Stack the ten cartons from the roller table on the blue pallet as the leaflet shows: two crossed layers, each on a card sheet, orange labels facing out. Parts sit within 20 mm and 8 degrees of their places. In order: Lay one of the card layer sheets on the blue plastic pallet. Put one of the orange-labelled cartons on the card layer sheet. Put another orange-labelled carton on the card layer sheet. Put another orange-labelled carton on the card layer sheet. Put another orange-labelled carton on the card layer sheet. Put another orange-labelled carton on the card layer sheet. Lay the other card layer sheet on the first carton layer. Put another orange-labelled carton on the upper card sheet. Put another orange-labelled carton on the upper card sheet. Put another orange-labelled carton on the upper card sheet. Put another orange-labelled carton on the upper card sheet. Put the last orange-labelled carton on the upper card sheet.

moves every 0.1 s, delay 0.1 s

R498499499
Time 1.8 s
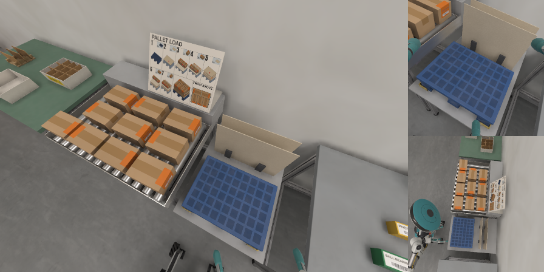C558 R529611231506557582593527475175t500404700i583548700m417548700e594593122 E523558

R498496499t500506500i495497500m505497500
R498493499t500512500i490494500m510494500
R499492500t500511500i490494500m510494500
R499494500t500511500i491495500m509495500
Rt500511500i490495500m510495500
Rt500511500i491495500m509495500
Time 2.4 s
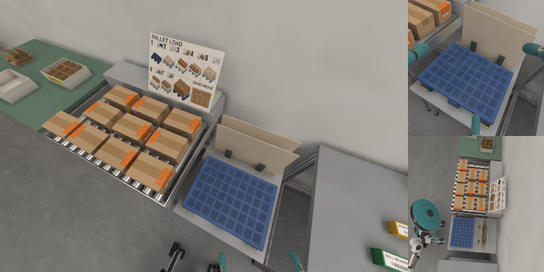C558 R529609231506557582593527475146t500421700i569540700m431540700e593593122 E523558

Rt500511500i491495500m509495500
Rt500511500i491494500m509494500
Rt500511500i491494500m509494500
R498499499t500511500i490494500m510494500
R497498499t500511500i490495500m510495500
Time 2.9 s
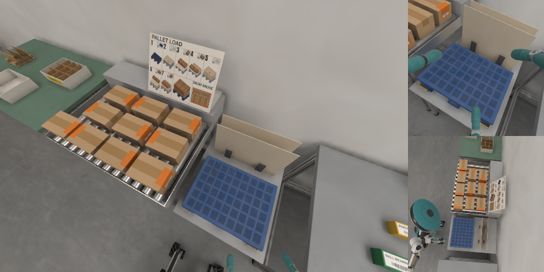C558 R529609231506557582593527475110t500440700i554531700m446531700e593593122 E523558

Rt500511500i490495500m510495500
R497498499t500512500i490494500m510494500
Rt500512500i490494500m510494500
Rt500512500i490494500m510494500
Rt500512500i489494500m511494500
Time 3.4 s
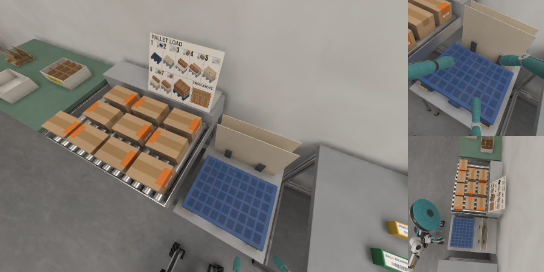C558 R529609231506557582593527475071t500460700i537521700m463521700e593592122 E523558

Rt500513500i489494500m511494500
Rt500513500i489494500m511494500
Rt500511500i489493500m511493500
R498497499i495497500m505497500
R498494498i495497500m505497500e501499496
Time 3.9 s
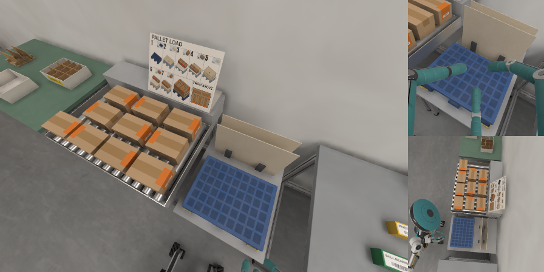C558 R529609231506557582593527475031t500480700i520511700m480511700e593592122 E523558

R498488497501500499500t500504498i495497498m505497498e498494491
R497483497t500508497i490494496m510494496e496487487
R497478497t500499500i499500500m501500500e495481486
R498474498e494476486
R498470498e493473485
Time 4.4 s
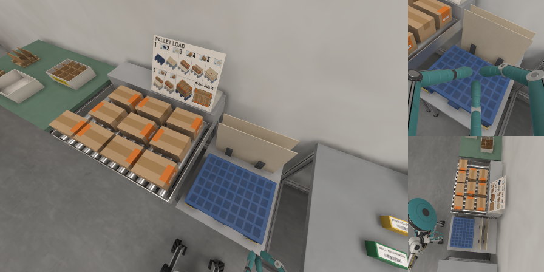C558 R532610239506556583593527475018t500484699i513508698m487508698e593593125 E523558

R498467498501500500500e493472485
R498468499e493471486
R498469499e494471487
R498472499e494471488
R499473500e495472489
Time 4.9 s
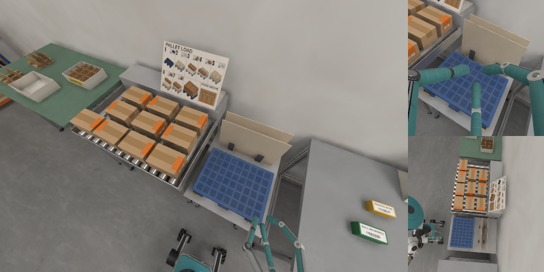C558 R539613257506555583593527476023t500482699i515509699m485509699e596594137 E523558

R499473500e495472490
R499472500e495472490
R498473500e495472490
R498473500e495472491
R498475500e496473491
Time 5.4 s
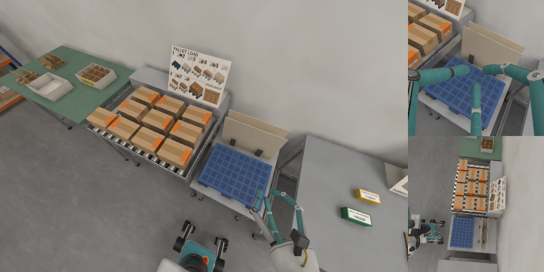C558 R546616274506555583593527476023t500482699i515509699m485509699e599594149 E523558

R499473500e497473492
R499472500e496473492
R499473500e497473493
R499474500e497473493
R499474500e497472493
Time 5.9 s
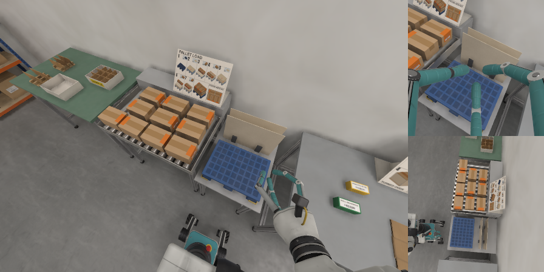C558 R552617289506555583593527476023t500482699i515509699m485509699e602593161 E523558

R499473500500500500500e497472493
R498474500e497472494
R498473501e497472495
R499474501e498473495
R499473501499500500500e498473495
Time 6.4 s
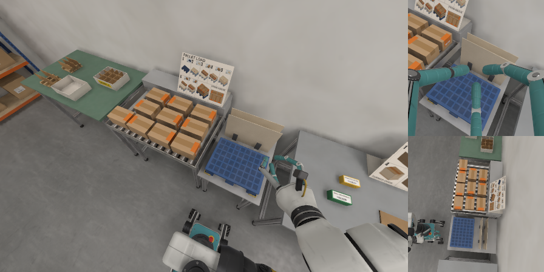C558 R557618301506556583593527476023t500482699i515509699m485509699e604591170 E523558

R499474500e499475495
R499475501e499475495
R499476501e499475495
R499476501e499475495
R498478500e500476496
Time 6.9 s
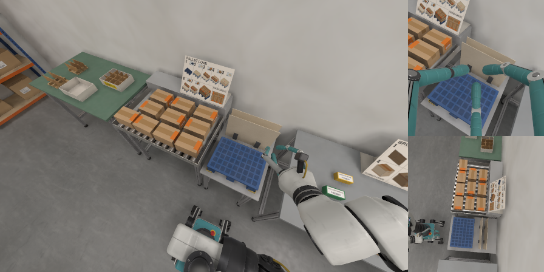C558 R561619310506556582593527475023t500482699i515509699m485509699e605591177 E523558

R498482500e501479496
R499488500e502486496
R499493501
hold
R498498500500500500500
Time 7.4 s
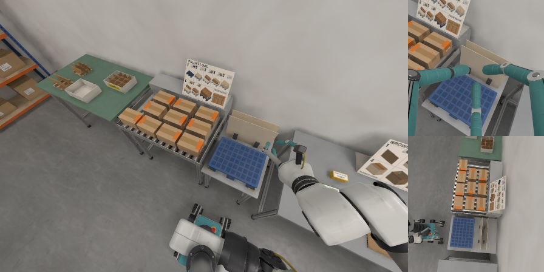C558 R563621316506556582593527475023t500482699i515509699m485509699e606590182 E523558

hold
R498498499
hold
hold
B501503500
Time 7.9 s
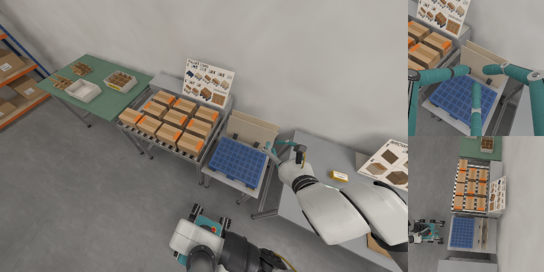C558 R563621316506556582593527475023t500482699i515509699m485509699e606590182 E523558

B503509500
B506519501
B508528501
B511536501
B513544502
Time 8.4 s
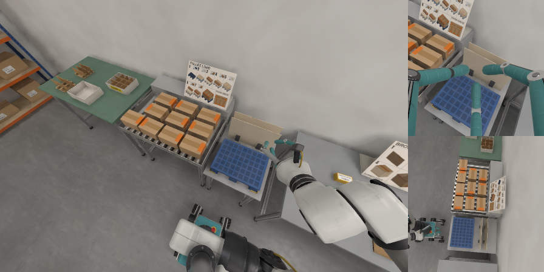C558 R560621317505556582593527475023t500482699i515509699m485509699e601588184 E523558

B515550502
B517555502
B519559503
B519563503
B520566503
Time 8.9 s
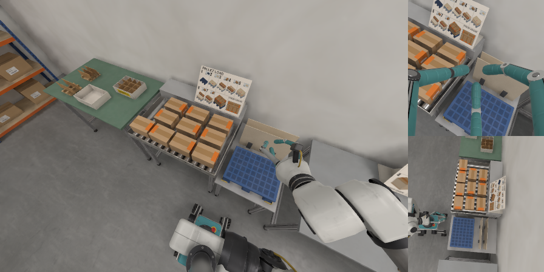C558 R561621316506556582593527475023t500482699i515509699m485509699e603588183 E523558

B521567503
B521567503
B520566503
B519564502
B518561502
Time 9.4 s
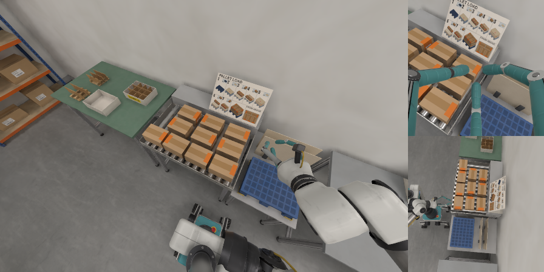C558 R563621316506557582593527475023t500482699i515509699m485509699e605589182 E523558

B517556502
B515550502
B513543502
B511535502
B509527501
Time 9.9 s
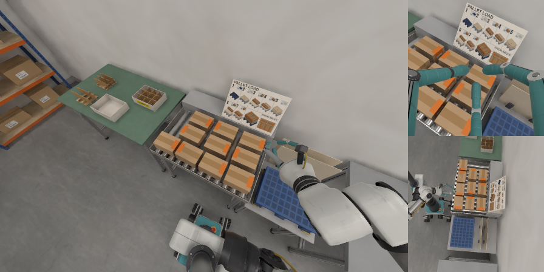C558 R564621315506557582593527475023t500482699i515509699m485509699e610590179 E523558

B506519501
B503510501
hold
hold
hold
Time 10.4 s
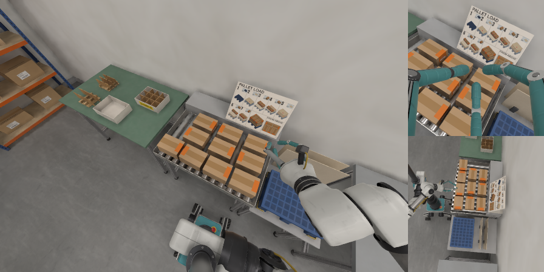C558 R565621315506556582593527475023t500482699i515509699m485509699e608591180 E523558

hold
hold
hold
E492500
R498499500 E468499
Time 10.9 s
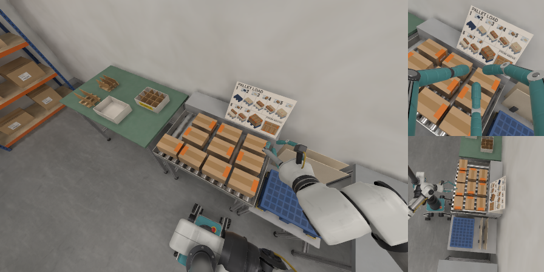C558 R563621316505556582593527476023t500482699i515509699m485509699e606590182 E523558

E436498
R499499499 E406497
E392496
E397497
E422497
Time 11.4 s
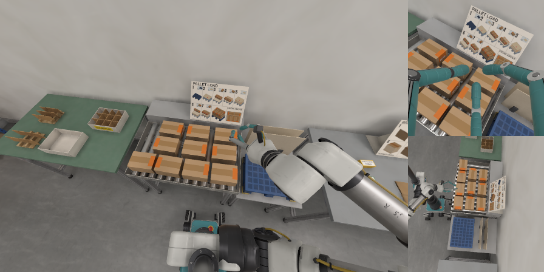C557 R521621335469556577595527518023t500482699i515509699m485509699e618590233 E497557

hold
hold
hold
hold
hold
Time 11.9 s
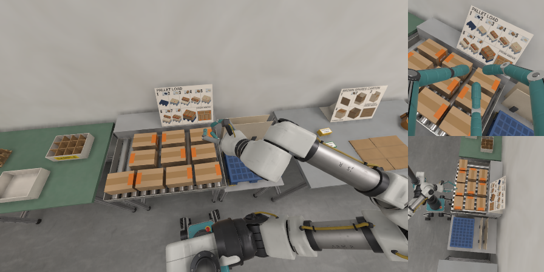C557 R505621336458556571591527533023t500482699i515509699m485509699e616590251 E488557

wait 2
R499499499
R502497501
R508495506500502501500
R516492511501503502500e512514499
R525489517501504503500e515518498
R534488522501505503500e519523498
R543487528500507504500e522527499
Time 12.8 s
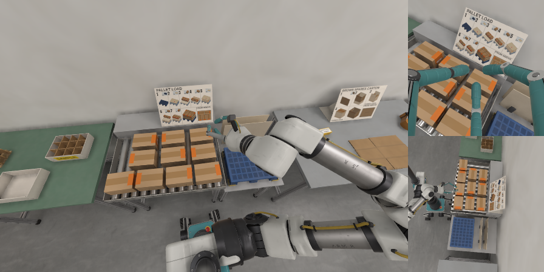C557 R510619340458555572591528531023t500482699i515509699m485509699e619593251 E488557

R552490532500508504500e523532500
R560494536499508505500e525537501
R567500538498509505500e526541503
R572508540497509505500e525545506
R574518542496508504500e524548509
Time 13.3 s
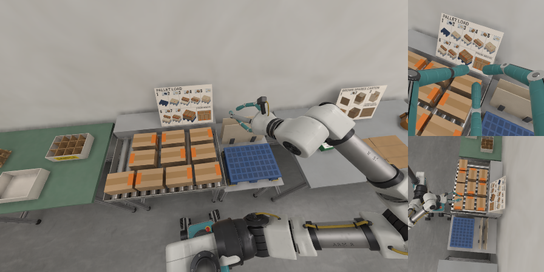C557 R538616358463553576591537519023t500482699i515509699m485509699e631610252 E488557

R575529544495507503500e522551512
R573540545494506502500
R570551546493505500500
R564559548493502498500e512554527
R556566550493500496500e508553531
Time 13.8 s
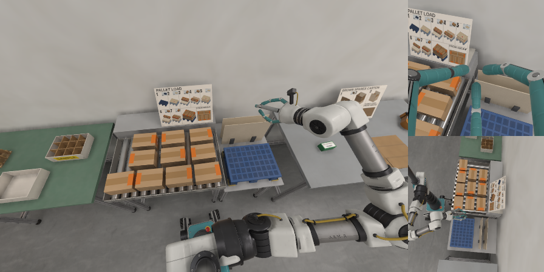C557 R570633378466558574590542508023t500482699i515509699m485509699e638633260 E488557

R546572551493497494500e503551537
R536577552493494491500e499546541
R525579551493492488500
R514579548493490486500
R505578544493488484500e485530548
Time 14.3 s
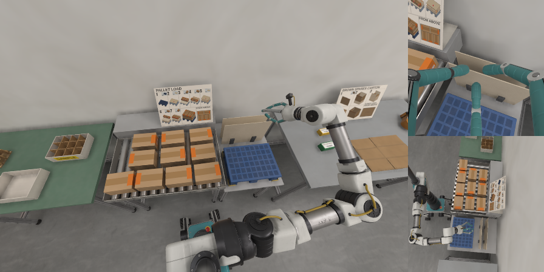C557 R588667400467569564594533512023t500482699i515509699m485509699e636654279 E488557

R497574541493486483500e482520546
R492566537494485482500e480510544
R489559532494484481500e478506543
R489552527494485480500e476503543
R491543524495485480500e476500539
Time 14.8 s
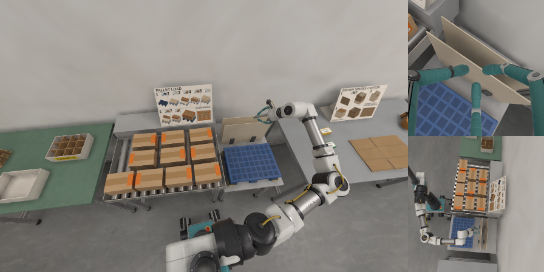C557 R587697415473582551595513529023t500482699i515509699m485509699e629660295 E488557

R493533521495486481500e476498535
R495526517496487483500e478495531
R497519514497489484500e480494527
R499513511498491486500e483495522
R500507509498493489500e486493516
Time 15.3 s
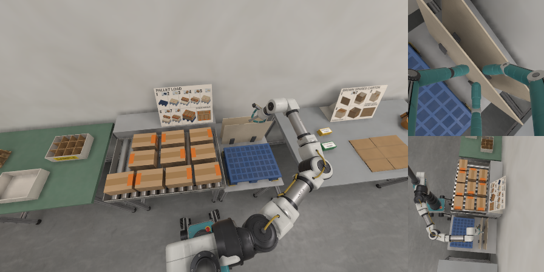C557 R586714425489591539586489550023t500482699i515509699m485509699e618658311 E488557

R500504506498495492500
R500502503499497495500
R499500501500498497500
hold
hold
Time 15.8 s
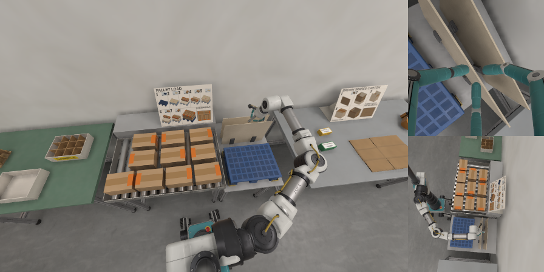C557 R587716427495593537581482556023t500482699i515509699m485509699e616656314 E488557

hold
R498509499
R498521500
R497532500
R497535501
